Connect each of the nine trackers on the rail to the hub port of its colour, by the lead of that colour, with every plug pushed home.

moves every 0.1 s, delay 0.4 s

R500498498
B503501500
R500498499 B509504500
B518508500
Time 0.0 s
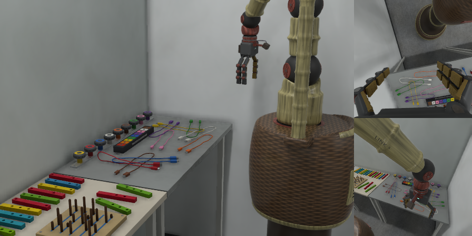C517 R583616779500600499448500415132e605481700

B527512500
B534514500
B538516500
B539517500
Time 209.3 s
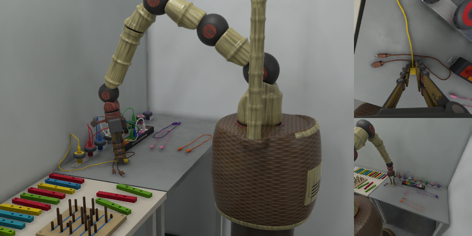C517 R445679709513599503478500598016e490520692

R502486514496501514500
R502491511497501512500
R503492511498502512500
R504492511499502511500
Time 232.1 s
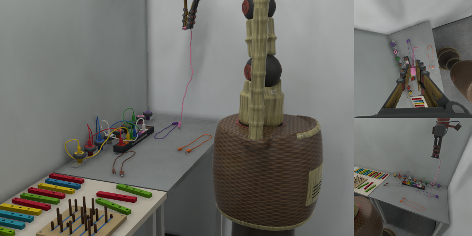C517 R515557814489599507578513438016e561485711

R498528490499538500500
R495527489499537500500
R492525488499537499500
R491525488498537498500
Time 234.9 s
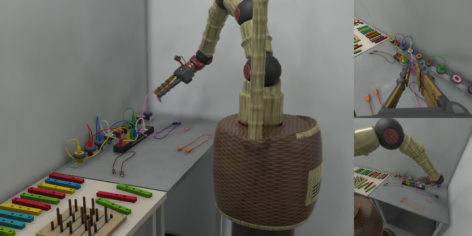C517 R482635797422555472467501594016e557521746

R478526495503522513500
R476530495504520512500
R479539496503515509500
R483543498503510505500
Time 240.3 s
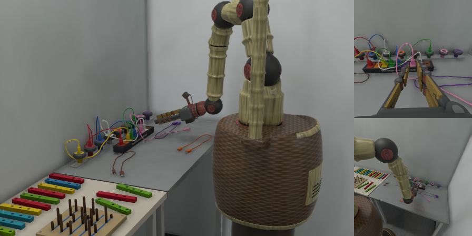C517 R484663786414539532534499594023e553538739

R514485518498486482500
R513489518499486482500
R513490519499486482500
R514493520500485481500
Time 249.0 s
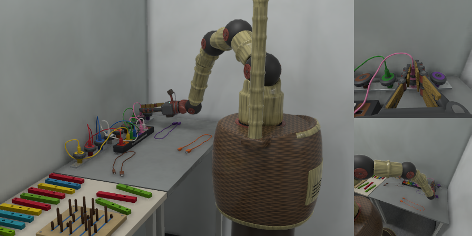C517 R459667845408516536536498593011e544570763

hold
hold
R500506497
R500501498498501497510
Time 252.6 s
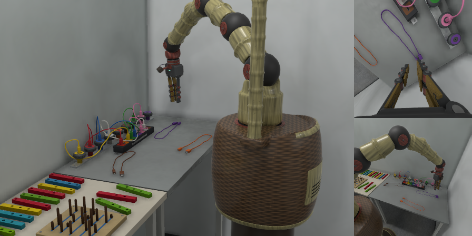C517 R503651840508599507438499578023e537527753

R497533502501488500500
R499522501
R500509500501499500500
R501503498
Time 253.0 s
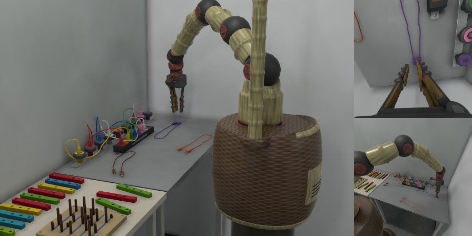C517 R503667844505599510409500542023e538536758

hold
R500498498
hold
hold
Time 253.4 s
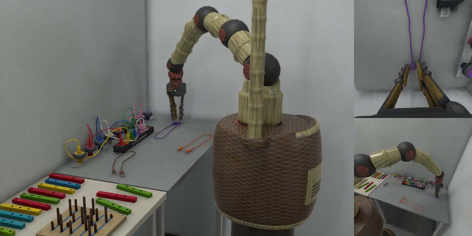C517 R503676845504599511407500536023e536544761

R501498499500500501496
hold
R501498501501500500500
R502498505
R503498510502500499500
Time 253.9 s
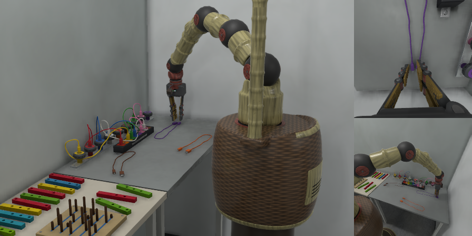C517 R503676845504599511407500536023e536544761

R505499516502499499500
R505500518503499499500
R506501519503499499500
R505502517503499499500
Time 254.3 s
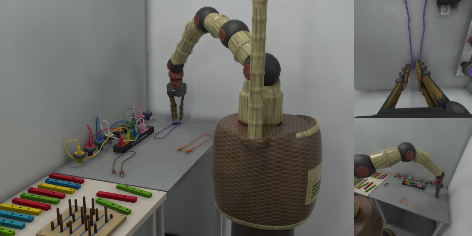C517 R503676847504599512407500536019e537544761

R504505513503499499500
R503507508
R502507503
R501506500
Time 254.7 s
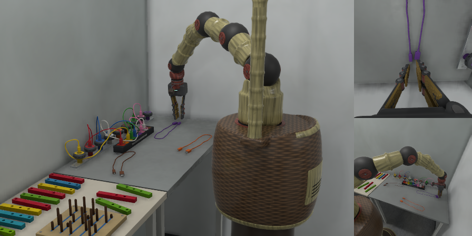C517 R505677855505599515406500534019e537549763

R501505498
R501502498
R503500497
R505498497
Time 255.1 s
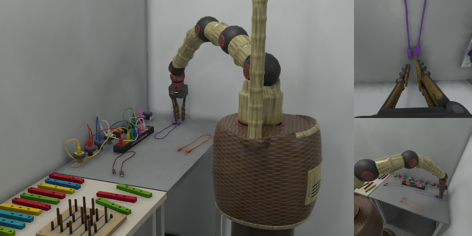C517 R506681859506598517406500534019e538555765

R506498497
R503498494
R499498490
R496498486
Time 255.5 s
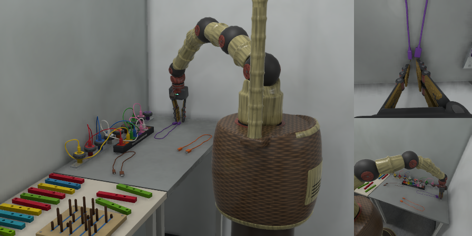C517 R507682859506598517406500534019e538556765

R495498485
R495498486
R496498487
R496498486
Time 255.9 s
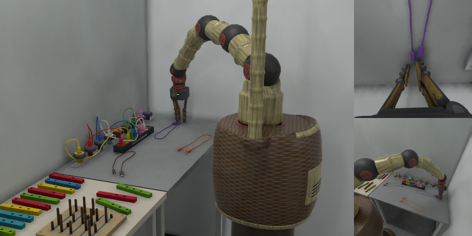C517 R508682857506598517406500534019e538553765

R496498486
R496498486
R496498487
R497498489
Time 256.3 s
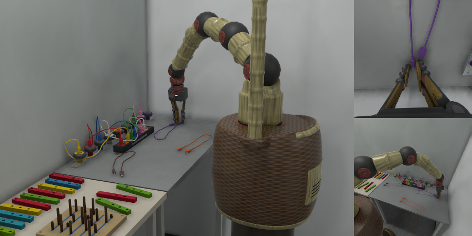C517 R505682851506598517406500534019e537550763

hold
R499498497
hold
hold
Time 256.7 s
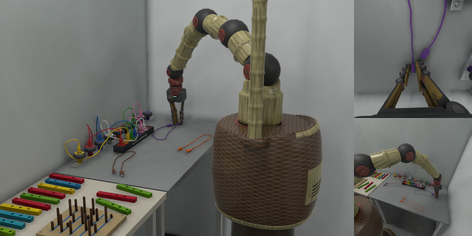C517 R504682846506598517406500534019e535546761

hold
R499500497500501500500
R499501496500502500481
R499501496500502500500
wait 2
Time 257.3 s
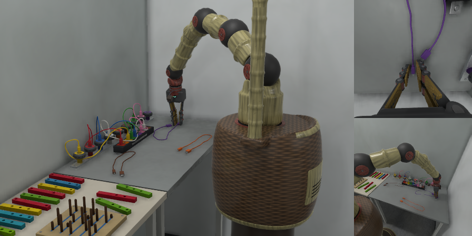C517 R503682845506598517406500534019e535546760

R500501497500500500500
hold
hold
hold
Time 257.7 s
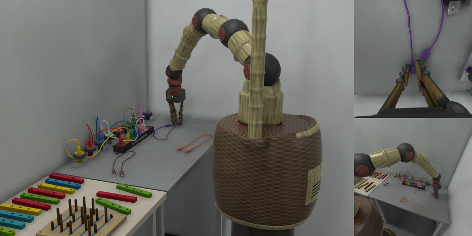C517 R503682845506598517407500536019e534546760

hold
hold
hold
hold
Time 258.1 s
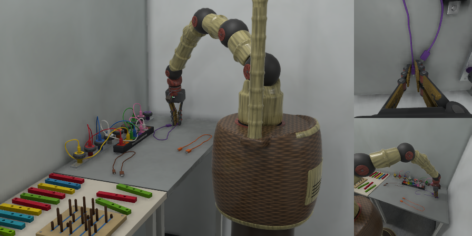C517 R502683844506598518407499536011e534546760

R501491497
R501480497500501500500
R499464500500509500500
R497456500500518500500
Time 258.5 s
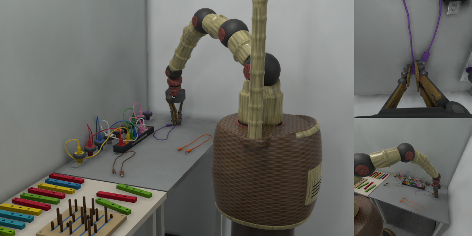C517 R502683844506598518407499536011e534546760

R495456502500527500500
R493462503499532500500
R491467505499536500500
R488468507499537501500
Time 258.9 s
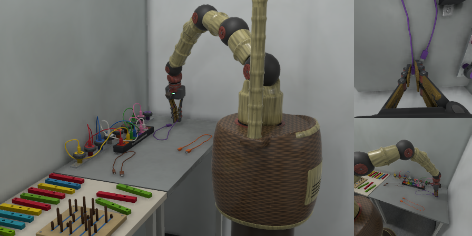C517 R502676844507598517408499540011e535541758

R486470508498536505500
R485473509496534511500
R486479510494531519500
R487485510495527525500
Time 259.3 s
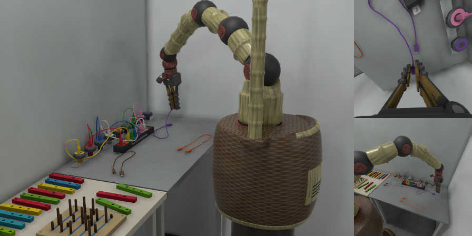C517 R500661845512598513429500571011e533538757

R488491509497524529500
R487493508500523530500
R487495507503522530500
R487497507505519529500
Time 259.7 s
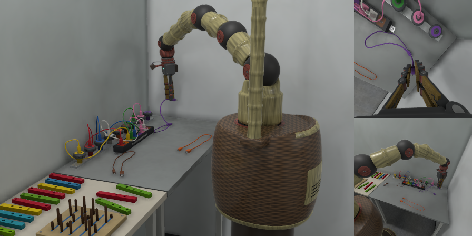C517 R493650850503600501479499598011e535542760

R487499506506515527500
R488501507507511526500
R489502507508507525500e511513508
R490503507508504525500e511523512
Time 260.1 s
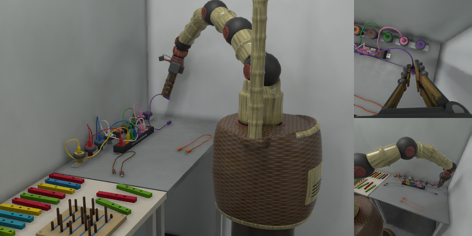C517 R487647854463593505513500599011e545536761

R488503508509502525500e508533515
R487508507509500526500
R484508508511500528500
R483514507510501527500
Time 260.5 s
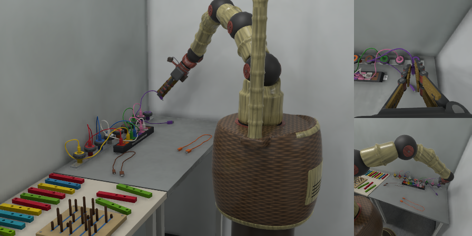C517 R481648857434572520529501596011e552535761

R482524508508501522500
R481530507506501515500
R487528504504501508500
R494521500
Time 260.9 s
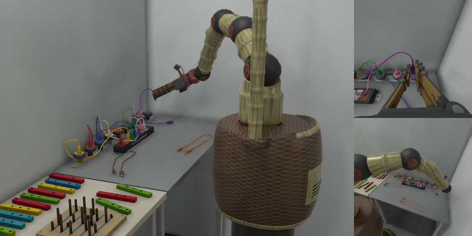C517 R474650861413541527530501595011e555550767

R500511498
R501505497
hold
hold
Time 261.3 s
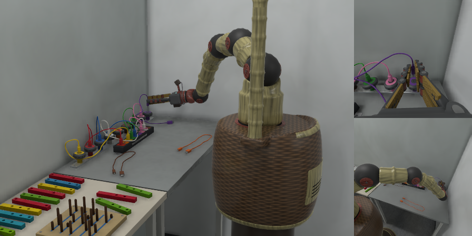C517 R466661865406517530530501595011e552575771

hold
hold
hold
hold
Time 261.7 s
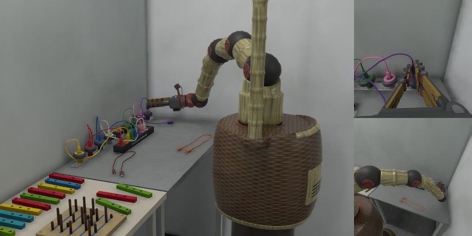C517 R466665865406516531531500595011e552579771

hold
R501499498501500501500
R501500498
R501502498501500501500
R500502499
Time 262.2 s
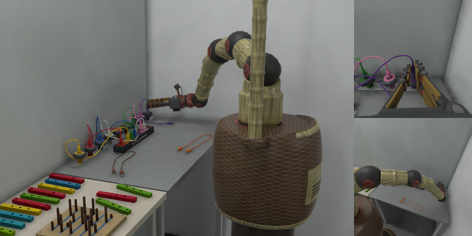C517 R466665865406517531531500595011e552579771

R500502498
R500501498
R501504498
R501506497
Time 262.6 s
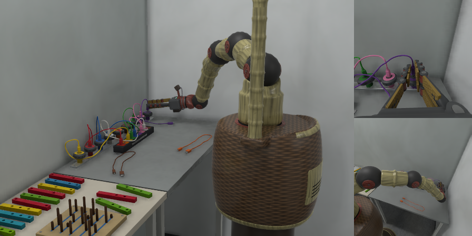C517 R466666865406515531531499595011e552581771

R501508497
R501510497
R500512497
R500514497
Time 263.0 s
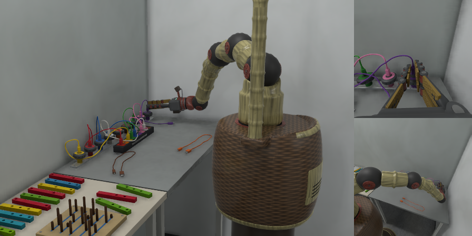C517 R466667865406514531531499595011e552583771

R500514496
hold
hold
R500504497
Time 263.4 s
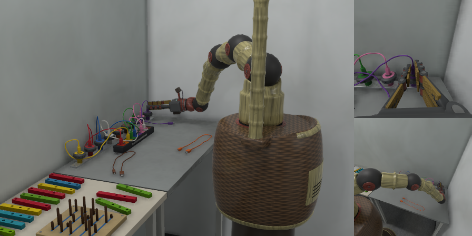C517 R467668865406513531531499595011e552585771

R499499498498500498510
R499498498499500498509
hold
hold
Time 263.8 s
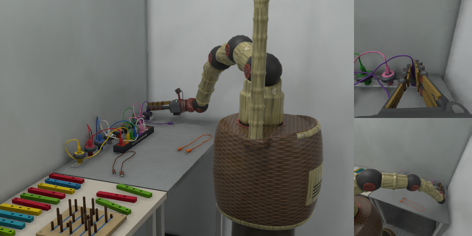C517 R467669865406513531531498595011e552587771

hold
hold
R503496497
R510495495
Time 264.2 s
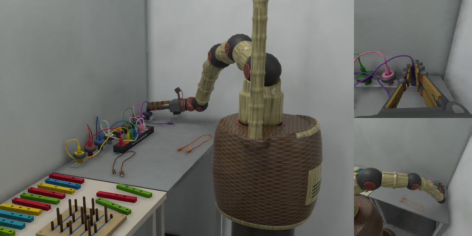C517 R467669865406515531531499595011e552584771

R519492492499500499500
R529487489497500493500
R535482487495500485500
R531478488493499478500
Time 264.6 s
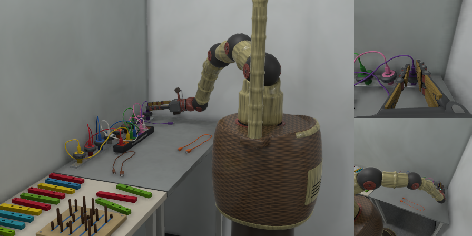C517 R466669865406515531531499595020e552584771

R523477489491499474509
R515477491491497473500
R509477490492495473500
R503479488493493474500
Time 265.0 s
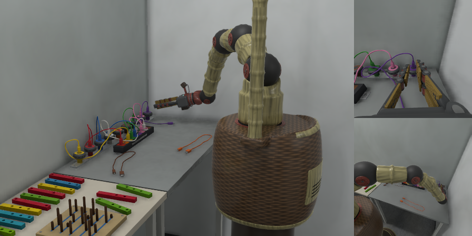C517 R479664860409529530531500595020e557569770

R498481484494492475500
R496484481494491474500
R494486479495490473500
R493488477496489472500
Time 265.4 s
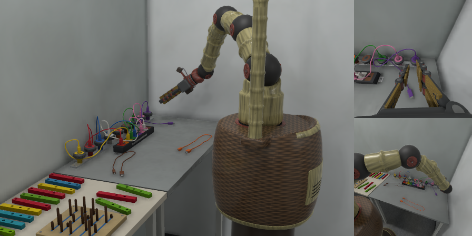C517 R485656856425563521526500596024e557544765

R492490476497489471500
R492492475498489470500
R492493473499489470500
R494496469501488471500
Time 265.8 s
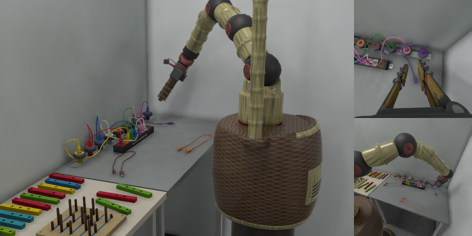C517 R483650848451587506513500599029e548533760

R496497468502488473500
R501498470502492481500
R505498476501496489500
R506498486
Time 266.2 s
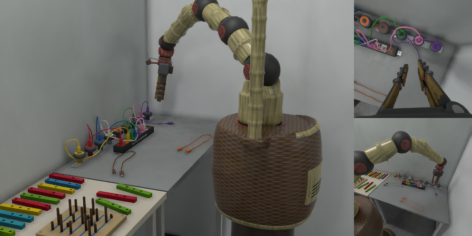C517 R479648838490599499497500600029e534532755

R503498494500499499500
hold
hold
hold
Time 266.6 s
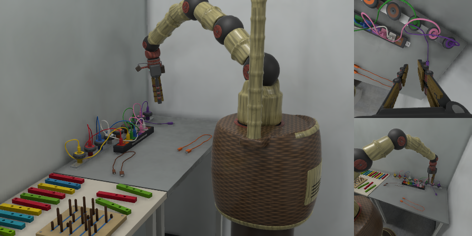C517 R480648827513599502486500599029e525530748

hold
hold
hold
hold
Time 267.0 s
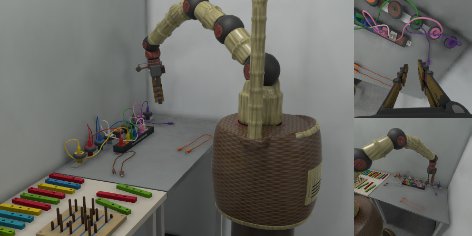C517 R480648827513599502486500599029e524530748

B501496500
R500498498 B503484500
B506468500
B508456500
B509453500
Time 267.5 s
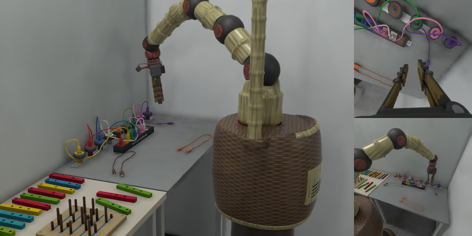C517 R480648827513599502486500599029e524530748

B508459500
B506472500
hold
hold
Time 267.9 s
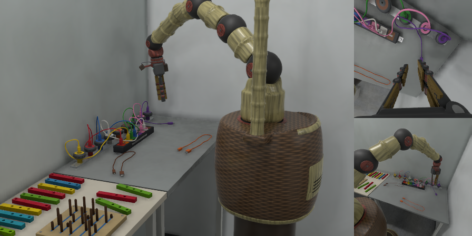C517 R485648840514599502486500599029e529530759

hold
hold
hold
hold
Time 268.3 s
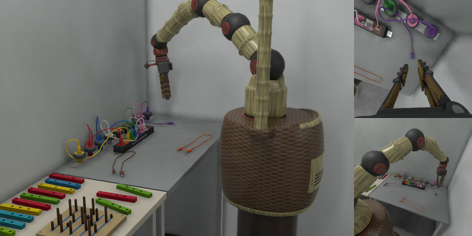C517 R489648850513599502486500599029e533529770

hold
hold
hold
hold
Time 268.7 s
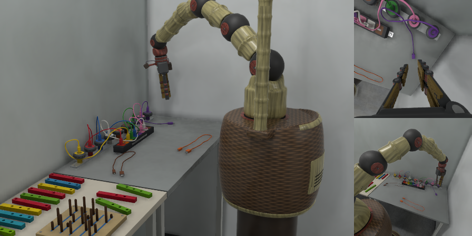C517 R489648849514599502486500599029e533530770

R501506499
R502516500
R501530500
R501539500
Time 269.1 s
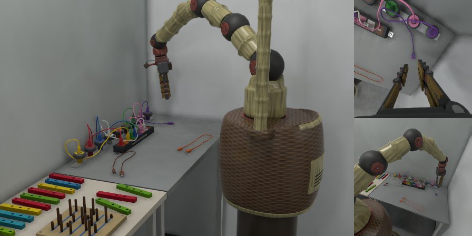C517 R488648849513599502486500599029e533530770

R501545498
R501543498
R500532498
R501520498
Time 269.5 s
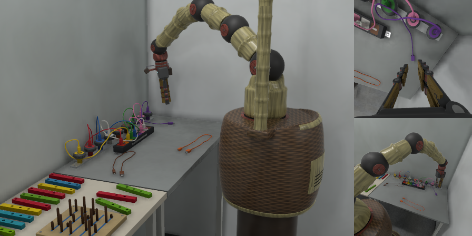C517 R489657849513599502486500599029e532534772

R500508499501500500500
R501502498
R500499498
hold
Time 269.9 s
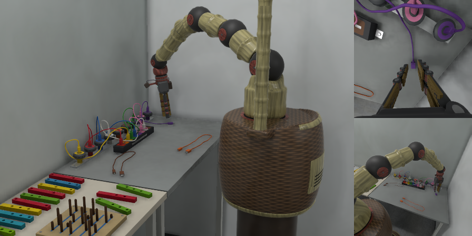C517 R489673849514599501486501599029e530545775

hold
hold
hold
R501498499
hold
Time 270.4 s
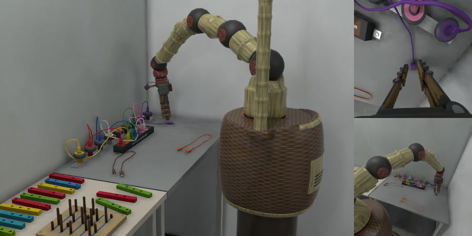C517 R489676849514599502486500599029e529547776

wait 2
R501503499500501499500
R502508499
R502513499500501499500
R501513499500501499500
R500510499
R501506498
R501501499
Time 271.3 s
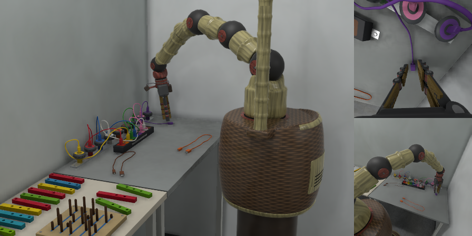C517 R489678849515599502487500599029e529549776

R501501498
hold
R501501498500500500471
hold
